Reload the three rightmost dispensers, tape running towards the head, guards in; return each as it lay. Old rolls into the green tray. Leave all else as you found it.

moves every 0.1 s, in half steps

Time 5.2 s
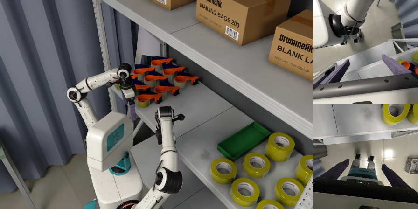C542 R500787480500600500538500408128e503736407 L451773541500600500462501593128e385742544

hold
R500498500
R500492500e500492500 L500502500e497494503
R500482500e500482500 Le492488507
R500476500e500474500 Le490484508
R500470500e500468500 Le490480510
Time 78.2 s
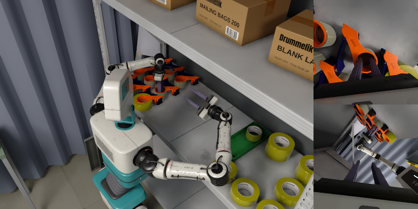C542 R530758561436500577437557448046e556769437 L491823643500600500479500402037e418769628

hold
hold
hold
L500498500
L500486500
L500468500e503480495
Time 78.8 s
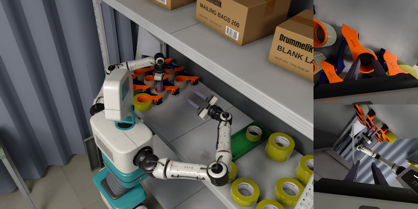C542 R530758562436500577437557448046e556769437 L491821643500600500480500402044e418769628

L503440497498500498500
L505422489497500495500
L512428474490500490500
L519444459481500484500
L524456448476500480500
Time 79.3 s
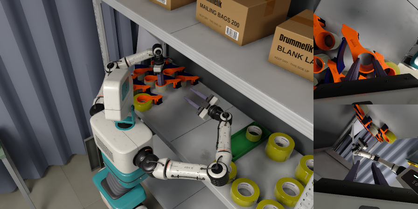C542 R530758561436500577437557448046e556769437 L494804636509599489479491403044e419763626

L525462442474502478500
L528464438473502476500
L528464438473500476500
L527462440473500476500
L525462440473502476500
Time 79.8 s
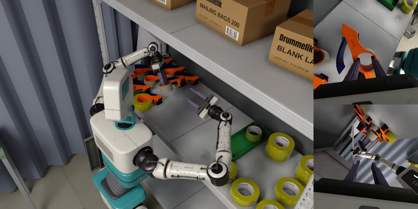C542 R530758561436500577437557448046e556769437 L502794619531589465474472407044e415766628

L525462440473502476500
L525460440473500476500e478514506
L525460440473500476500e478514506
L525458442473502476500
L525460442473502476500
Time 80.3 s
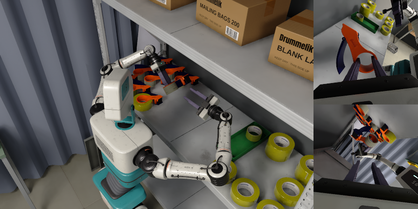C542 R530758561436500577437557448046e556769437 L509783603548568444465457417044e410770629

L527458442471500475500
L524458444471500475500
L523458443473502476500
L523456443473502476500
L523456443473502476500
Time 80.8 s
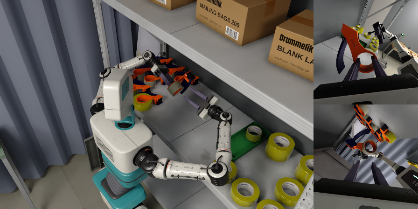C542 R530758561436500577437557448046e556769437 L516771587560538429453446431044e408778631

L522456445473500476500
L522456445473500476500
L520458445473502476500
L519460449475502476500e510530500
L515468460481500482500
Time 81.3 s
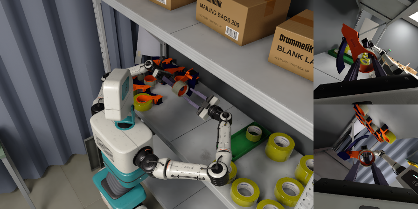C542 R530758561436500577437557448046e556769437 L521760573564506424440443445044e409786631

L510478473486500489500
L505488487
L501498496498500498500
L500500500500500498500
L500500502
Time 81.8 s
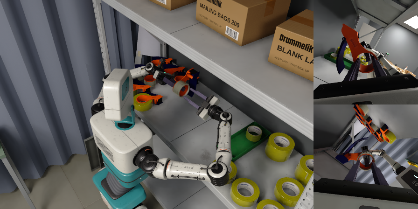C542 R530758561436500577437557448046e556769437 L522758570564500423437442447044e410788631

hold
hold
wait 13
R495498505
R489498512
R484498519
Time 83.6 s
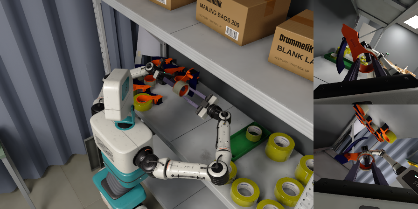C542 R528758563436500577437557447046e556768438 L522758570564500423437443447044e411788631

R481500522
R481500522
R483500521
R487500514
R492500508
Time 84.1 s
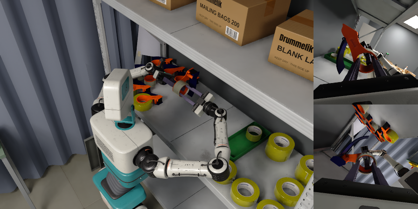C542 R525758568436500577437557448046e557768442 L522758571564500423437443447044e410788631

hold
R495500503
R495500503
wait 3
R495500503500500500522
R496500501
hold
R498500500
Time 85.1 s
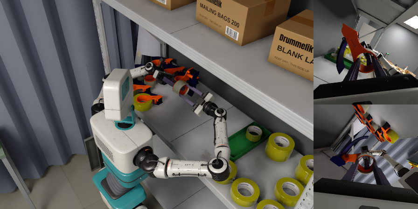C542 R524758568436500577437557447054e557768443 L522758571564500424437443447044e410788631

L501500494
R500500500
R500500498
R503500497
R505498495 L500500498
R510498492500502500500 L500498502
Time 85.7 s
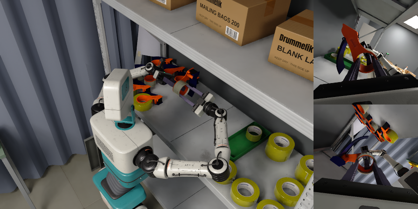C542 R525758568436500577437557447055e557768442 L522758570564500424438443447044e411788631

R515498489 L499498506
R519498488 L498498510500498500500
R524498485 L497498516
R528496484502504500500 L494496519
R531496480 L493496523
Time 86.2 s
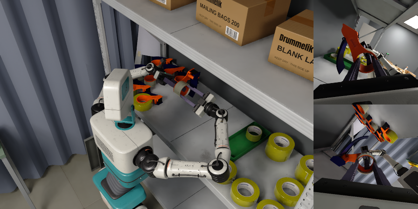C542 R526758566436500577437557447055e557768441 L523758569564500424438443447044e412788631

R536496477 L493496525500496500500
R538496476e491498474 L490496528
R538496476500506500500e491498474 L489496532
R538496477
R538498477
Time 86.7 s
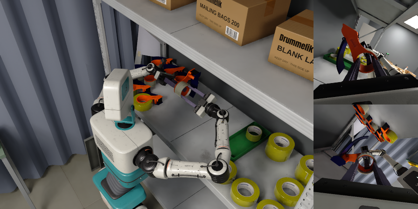C542 R527758565436500577437558448055e556768440 L524758569564500424437443447044e412788631

R538498477
hold
R538496477
hold
hold
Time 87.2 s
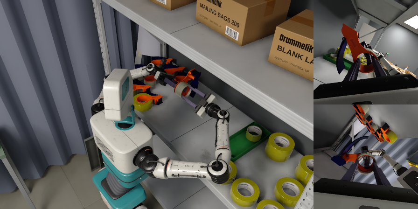C542 R527758565436500577437558447055e556768440 L524758569564500424438443447044e412788631

hold
R536496477
hold
R538496477
hold
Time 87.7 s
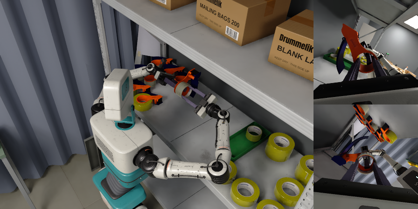C542 R528758564436500577437558447055e556768440 L524758569565500424438443447044e412788631

hold
hold
R536498477
R538498477
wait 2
R535496479
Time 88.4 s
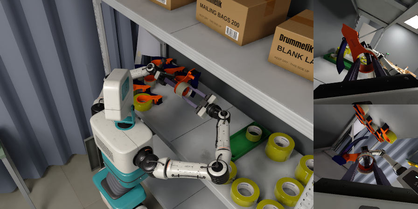C542 R528758564436500577437558447055e556768439 L524758569565500424438443447044e412788631

R536496477
hold
R538496477
hold
hold
hold
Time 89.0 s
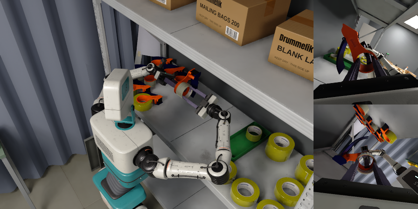C542 R529758563436500577437558447055e556768439 L524758569565500424438443447044e412788631

R535496479
R538496477
hold
R537496479502506502500
R535498479
R535496479
